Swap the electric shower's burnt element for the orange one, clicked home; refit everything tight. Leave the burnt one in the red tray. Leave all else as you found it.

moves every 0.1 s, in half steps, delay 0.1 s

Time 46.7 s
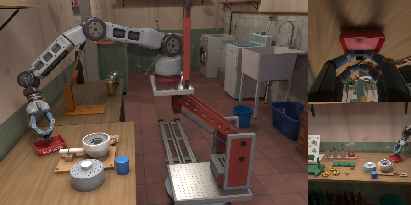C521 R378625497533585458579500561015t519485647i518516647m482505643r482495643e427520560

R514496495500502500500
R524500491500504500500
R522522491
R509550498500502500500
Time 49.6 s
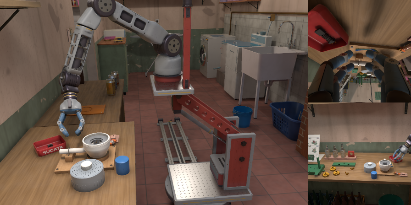C521 R412625497509578438598503518029t519477647i518523647m482522646r482478646e442492558

R585510504492534497500
R588510504490536498500
R592510503490538498500
R595512503490540498500
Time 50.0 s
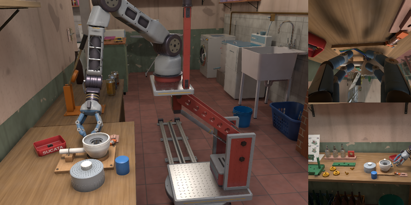C521 R430627498493574433600502492029t519477647i518523647m482522646r482478646e449489551

R595512503490540498500
R585512504490536498500
R565510503493528498500
R537506502494518500500
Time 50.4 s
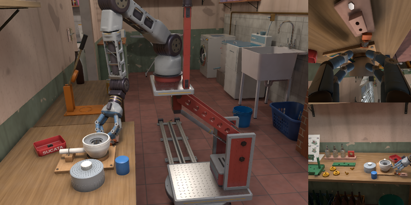C521 R447629499477570433595500467029t519477647i518523647m482522646r482478646e459491539

hold
hold
hold
R499506514500488503500t500499500i500501500m500501500r500499500
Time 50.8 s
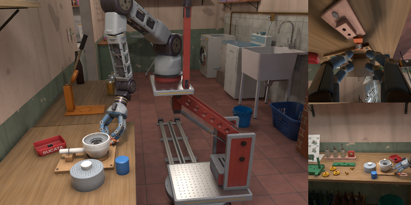C521 R449629499474569432593499464029t519477647i518523647m482522646r482478646e461492537

R500514530498478507500t500496500i500504500m500505500r500495500
R500524530495478507500
R502530517496484504500
R500528508i500502500
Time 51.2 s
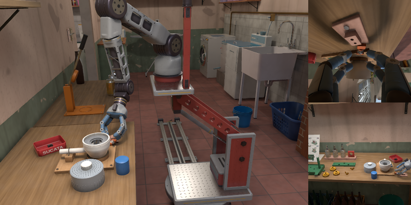C521 R449634503481567428597503477036t519474647i518526647m482526646r482473647e452499540

R500520503
R501510501
hold
hold
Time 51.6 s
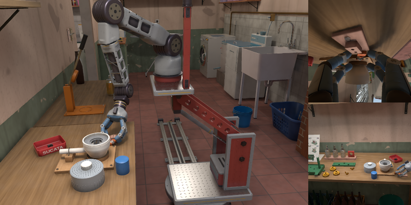C521 R449636504482567428597503478038t519473647i518527647m482527646r482473647e450502539

Rt499500500
R500500500501500501500t499502500i500498500m500499500r500502500
R502500496503502506500t500506500i500494500m500495500r500505500
R503500494502502511500t500509500i500491500m500492500r500508500
Rt500511500i500489500m500489500r500511500
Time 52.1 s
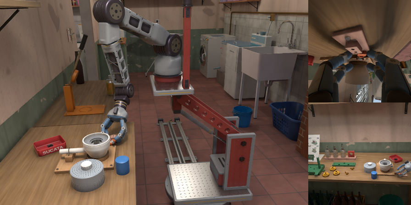C521 R449636503478567429597507477028t518479647i518523647m482523646r482477647e452502537

R500500500501500504500t500506500m500489500r500511500
Rt500500499i500494500m500495500r500505500
Ri500494500m500495500r500505500
Rt500516494i500482492m500485493r500516493
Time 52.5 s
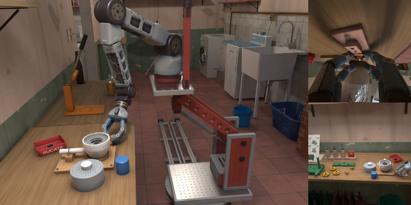C521 R449636503477567429597509477020t518480647i518516647m482514647r482486647e453502537

Rt500529487i500467481m500469482r500531482
Rt500539478i500457468m500460470r500540470
Rt500537479i500461472m500468477r500532476
R500492500t500532483i500463476m500472482r500528481
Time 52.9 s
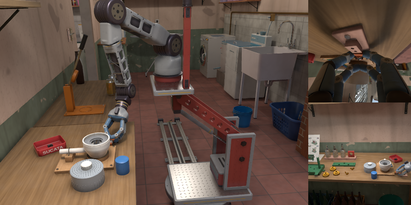C521 R449636503477567429597509477014t518483647i518513646m482505642r482495642e453502537

R500482500t500526488i500470483m500480489r500520488
R500472500t500519492i500478489m500488494r500512494
R500468500t500515495i500482492m500492497r500508497
R500476500
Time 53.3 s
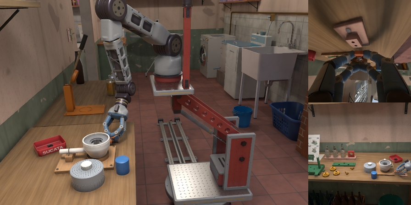C521 R449631503477567429597509477016t518484646i518515646m482505643r482494643e455496539

Rm500492496r500508496
hold
Rt500513495i500483493m500494497r500507497
R500496500501498501500i500484493m500495497r500506497
R497478497508484503500t500512495i500484494m500495498r500505498
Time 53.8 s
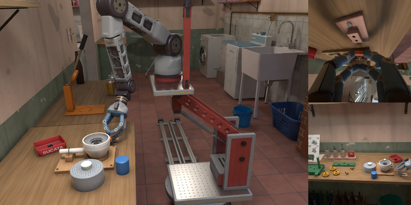C521 R449630503477567429597509477016t518483647i518515646m482506643r482494643e455495539

R496458496520468507500m500495498
R495440491529454517500t500513495i500483493m500494497r500506497
R495434486536446524500
R494436478538442530500
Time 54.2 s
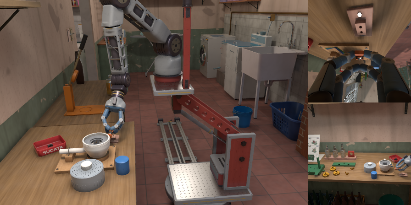C521 R449621502488575435598519504016t518484647i518516647m482506643r482494643e463478549

R493442474537442534500
R494450470536444537500t501511496i500484494m500495498r500505498
R495456464536446540500
R495462459536450543500
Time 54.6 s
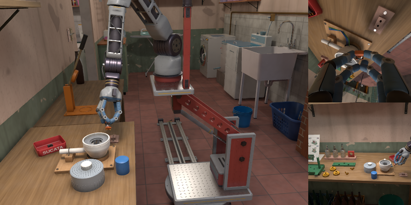C521 R448610497491588453580535548016t518483647i518516647m482506643r482494643e476467552

R495470456537450544500t500513495i500482493m500493497r500506497
R495476453539452546500
R494482449540452547500m500494497
R494488446540454550500t500515494i500479491m500491496r500509496
